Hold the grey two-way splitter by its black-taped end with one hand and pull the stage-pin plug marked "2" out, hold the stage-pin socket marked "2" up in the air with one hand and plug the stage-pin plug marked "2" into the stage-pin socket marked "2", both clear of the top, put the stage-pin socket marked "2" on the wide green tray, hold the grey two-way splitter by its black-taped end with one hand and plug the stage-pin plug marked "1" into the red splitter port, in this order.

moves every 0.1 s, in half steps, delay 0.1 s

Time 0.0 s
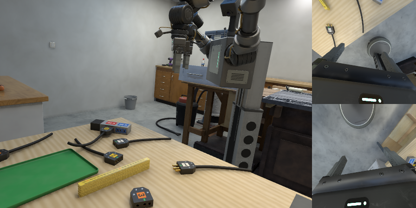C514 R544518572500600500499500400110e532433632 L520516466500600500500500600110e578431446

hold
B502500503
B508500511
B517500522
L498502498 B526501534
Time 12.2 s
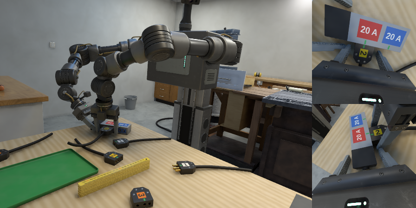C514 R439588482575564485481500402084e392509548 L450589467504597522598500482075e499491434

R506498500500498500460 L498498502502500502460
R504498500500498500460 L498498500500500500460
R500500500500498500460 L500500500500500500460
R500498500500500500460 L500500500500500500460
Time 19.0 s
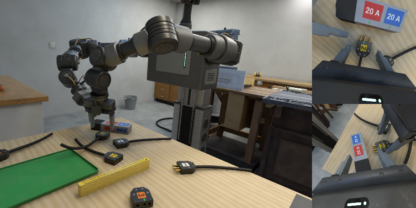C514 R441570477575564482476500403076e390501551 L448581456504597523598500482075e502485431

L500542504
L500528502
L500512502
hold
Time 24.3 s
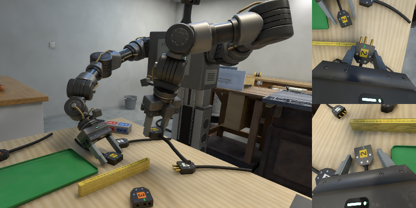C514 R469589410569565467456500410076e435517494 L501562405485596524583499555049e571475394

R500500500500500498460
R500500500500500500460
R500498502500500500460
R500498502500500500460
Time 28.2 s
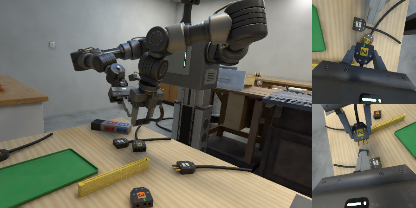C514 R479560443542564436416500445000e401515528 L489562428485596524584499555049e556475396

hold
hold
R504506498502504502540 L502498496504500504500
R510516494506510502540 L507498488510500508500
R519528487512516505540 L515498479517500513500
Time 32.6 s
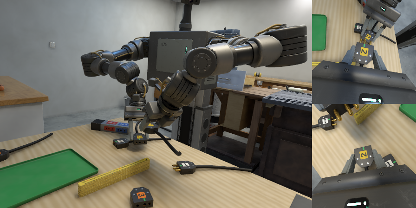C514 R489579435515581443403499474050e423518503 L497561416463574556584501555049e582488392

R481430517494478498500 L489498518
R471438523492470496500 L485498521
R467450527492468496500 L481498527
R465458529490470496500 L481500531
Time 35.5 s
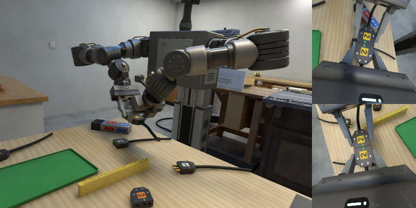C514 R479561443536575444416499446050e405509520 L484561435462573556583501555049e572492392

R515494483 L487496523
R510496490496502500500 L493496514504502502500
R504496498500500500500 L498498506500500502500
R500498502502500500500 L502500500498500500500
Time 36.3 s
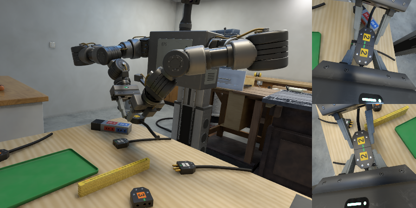C514 R479560443536575444416499446050e405508519 L483560436462573557583501555049e571492392

R498500502 L502500496498500500500
R498498502
L502500498
hold
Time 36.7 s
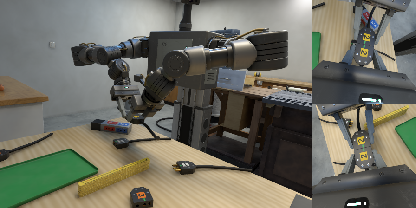C514 R479560442536575444416499446050e406509519 L483560436462573557583501555049e571492392

hold
L502500498498500498527
hold
hold
hold
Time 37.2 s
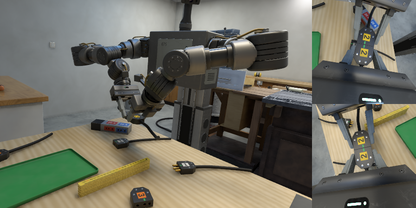C514 R479560443536575444416500446050e406508519 L484561436462573557583500555056e571492392

hold
hold
R500498500498500500500 L500494500
L502482498
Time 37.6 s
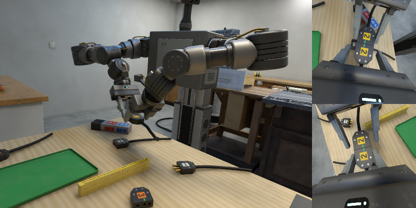C514 R479560443536575445416500446050e406508519 L484561436462573556583500555076e571492392

L506468492
L515454487500496500500
R498498498500504500500 L523454481498490500500e540470500
R492498490500508500500 L533464475496482498500e554472500
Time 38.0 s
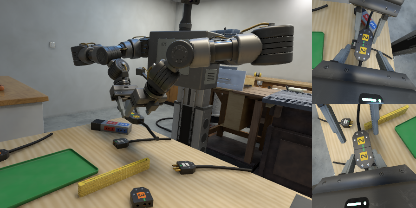C514 R479560443536575444416499446050e406508519 L485553434461574556582501557076e574489392

R483498477500516500500e502490492 L545482468494472496500
R474500463500526500500 L554496464494466494500
R466500452500534500500 L556506462494464494500
R460500448500536500500 L558512462494464492500
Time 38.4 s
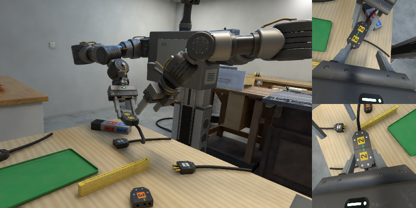C514 R475561437528575440409500458050e407507517 L495550427453577544569501572076e587485392

R456498446498538500500 L556514464494464492500
R456500446498540500500 L556516464494462492500
R458500448500540500500 L556518464496462492500
R458502446500538500500 L558522464496462492500
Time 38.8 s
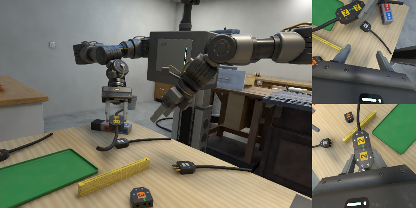C514 R466561426511575435401500484050e411506512 L506553420448581528548501588076e602486395

R458502446500538502500 L556528464496464492500
R456504448500540502500 L554532466496464492500e543506518
R456502448500540502500 L549536468498464492500
R456504448498540500500 L549540470498462490500
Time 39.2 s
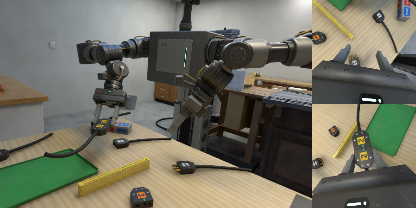C514 R457562415492576435401500512050e418505505 L518559412447584512523501597076e613488398

R458504450498540500500 L547546472498462490500
R458508450500540500500 L541548474498462490500
R458508450500538502500 L535552479500464492500
R458510450500538502500 L531554481500466492500
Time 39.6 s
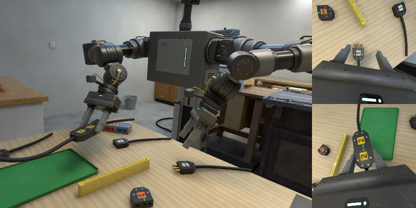C514 R449563404475576440408500539050e427504497 L527569407452588498496500600076e619491401

R460512454498538500500 L523546487500472492500
R464516456498536500500 L514534493500480494500
R469516467500530502500 L508520496500488498500
R479512477500522502500
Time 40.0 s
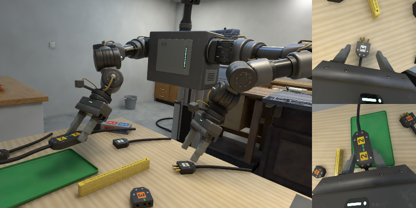C514 R441567394460576448421500561050e441504488 L531577404457590490478500598076e618494401

R491506488500514500500
R496502496498506500500
hold
hold
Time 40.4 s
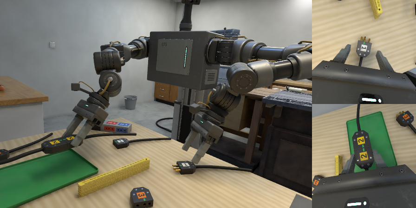C514 R439568392455575452426500568050e451505485 L531578404457590490477500597076e619495401

hold
hold
hold
R502498500
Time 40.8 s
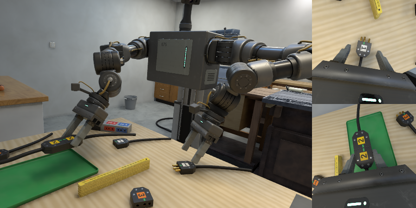C514 R439568392456575452426500568050e450505485 L531578404457590490477500597076e619495401

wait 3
R500510502
R500524500
R498544500502500500500
R498554498
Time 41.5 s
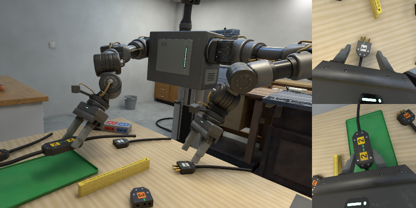C514 R439571392456575452426500568050e451506485 L531578404457590490477500597076e619495401

R500560500
R500554500
R502544502
R502530502
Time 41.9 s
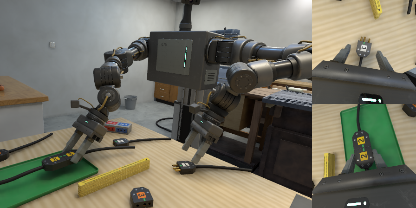C514 R438582392456576453426499568050e455513485 L531578404457590490477500597076e619495401

R500520502
R500512500
R500506500
hold
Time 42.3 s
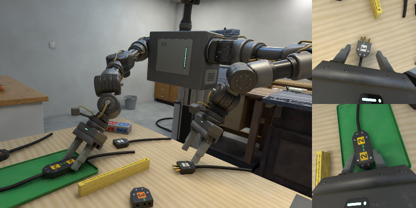C514 R439587392456576452426499568050e457516485 L531578404457590490477500597076e619495401

hold
hold
R490498496500498500500
R480496491500494500500
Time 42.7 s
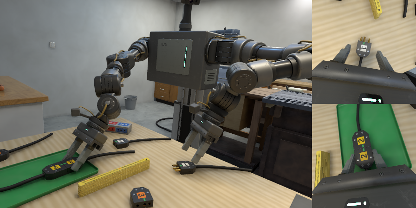C514 R439588392456576452426499568050e458516485 L531578404457590490477500597076e619495401

R467496487498492500500
R461498486498490500500e494504502
R466502489500490500500e500506502
R480504493500494500526e502508502
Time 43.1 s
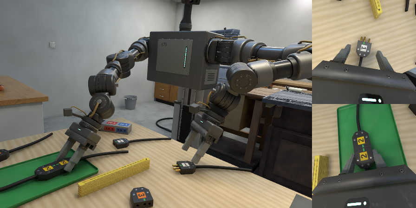C514 R433587389459576450423500564050e457516485 L531578404457590490477500597076e619495401

R492504498e504506500
hold
hold
hold
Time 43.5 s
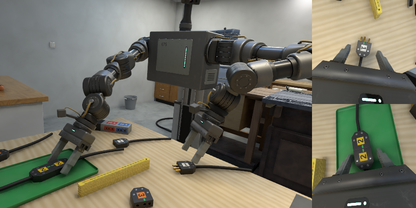C514 R430588389460576449421500562076e458517485 L531578404457590490477500597076e619495401

hold
hold
R502488502 L496514500
R504474504 L494528500502500498500
R506456510500498500500 L492544500
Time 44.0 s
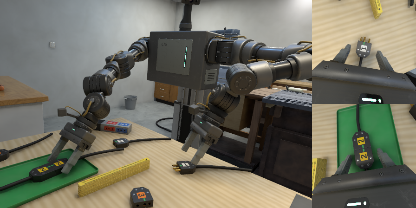C514 R431586389460576449421500562076e457516485 L531580404457590490477500597076e618495401

R507448516500494500500 L490548500e478514491
R505448526500486500500 L492542500e482514493
R504458536500476500500 L494526500
R502464544498470500500 L498512502
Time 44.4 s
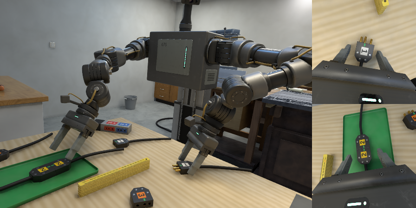C514 R432577393463576446417499556076e443512489 L529588404458590491477499597076e614498399

R502470546498468500500
R500476538498474500500
R501484526500480500500
R503494514500490500500
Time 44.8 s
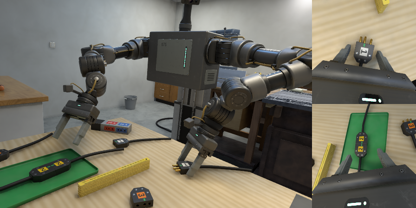C514 R432571401474574439408500539076e425509499 L529589404458590491477500597076e614500399

R502498504
hold
L500500500500500500460
L500500500500500500460
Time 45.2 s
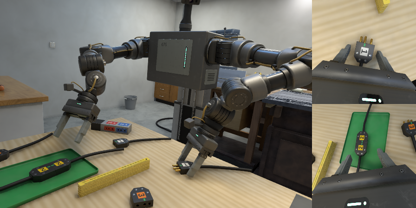C514 R432570402475574438407499536076e422509501 L529589404458590491477500597076e614500399

L500500500500500500460
L500498500500500500460
L500498500500500500490
L500500500500500500490
L500500502500500500490
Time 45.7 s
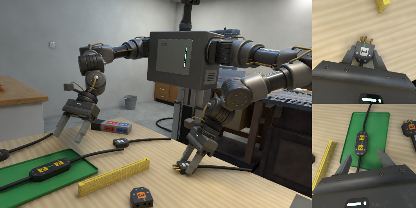C514 R432570402475575438407500536076e422509501 L529589404458590491477499597049e614499399

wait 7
R498500502
hold
hold
hold
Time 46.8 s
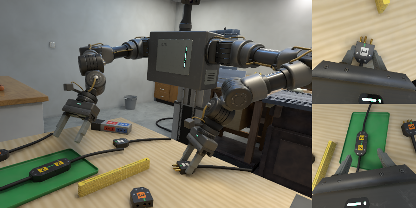C514 R432570402475575438407500536076e422509501 L529589404458590491477499597049e614500399

R500496508500494500500 L500488500
R501492516498486500500 L500472500
R501486532498478500500 L498450500
R502484546498470500508 L498432502498502500500
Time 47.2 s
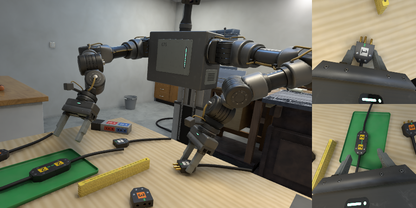C514 R432570403478574437405500532076e419508504 L529587404457590491477499597049e614498399

R504484556498462500500 L494420504498504500500
R503486558496460500500 L490420510500508500500
R503488560496460500500 L475434517500516498500
R503492562496458500500 L461452526500526498500e459470484
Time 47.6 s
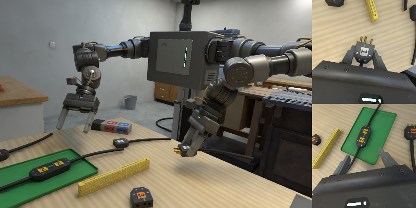C514 R433567414494573432400500509084e408507516 L528572405457590491480500598049e616492399

R505494562498458500500 L446470534500534500500e447476482
R503496562498460500500 L440480537502540500500
R505496562496460498500 L440486539500540500500
R503496562496460498500 L440488539500540500500
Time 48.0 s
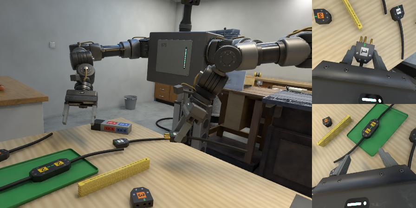C514 R434565427513572431402499481084e398507530 L518565411457590501503500600049e606488396

R505500564498458498500 L440492541500540500500
R503500566498458498500 L440494541500542500500
R503502566498458498500 L440494541500540500500
R503504566498460498500 L442496542500540500500
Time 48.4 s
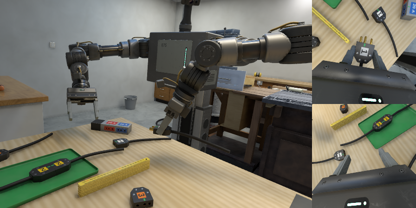C514 R435565439533570436411499454084e393506542 L506563419459590513531500595049e592486393

R505504566498460496500 L442496542500540500500e420486497
R503506566498460496500 L442498540500540500500
R503508566498460498500 L442498540500540500500
R503510566498460498500 L442498540500540500500
